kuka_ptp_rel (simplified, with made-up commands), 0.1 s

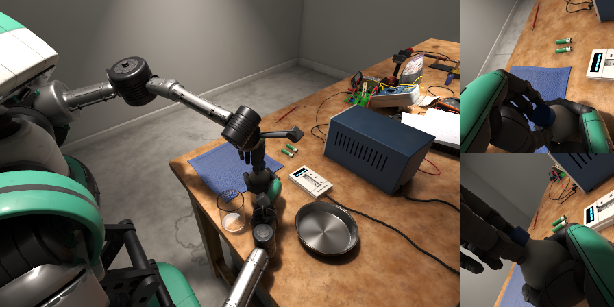R joints 13 45 -23 104 127 -23 3, 512 -102 75, 6 100 -6, 100 -6 -1, 12, tips 16 24 122, 21 57 124, 4 46 121, -12 52 120, -28 67 109. L joints 106 -15 -97 63 70 -105 119, 502 -136 135, 1 0 -100, -71 -70 -1, 22, tips 17 -27 124, 22 -70 127, 4 -57 124, -12 -57 122, -28 -59 109. Torso joints 242. Camera 197 -520 594, 39 66 -64, 82 -56 -9

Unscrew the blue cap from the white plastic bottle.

R: GRIP(0.0)
L: GRIP(26.6)
L: SET_thumb({thumb_x -0.1, thumb_y 1.5, thumb_z -1.0})
L: SET_index({index_x 0.0, index_y -1.5, index_z -1.0})
L: SET_middle({middle_x 0.0, middle_y -1.3, middle_z -0.1})
L: SET_ring({ring_x 0.0, ring_y -1.7, ring_z 0.0})
L: SET_little({little_x 0.0, little_y -1.7, little_z 0.0})
